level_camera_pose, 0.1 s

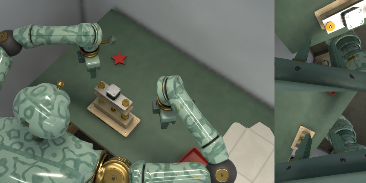R 144 1292 641, -1 100 0, 10 0 -100, 42. L -112 1308 849, 0 100 0, 25 0 -97, 42. Base. Camera 1578, 4 86 50, 100 -4 0
R536823410499600500510500400042 L472827462500600500525500403042 B500500500

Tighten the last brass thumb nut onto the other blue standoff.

L463821468500600500525500403042
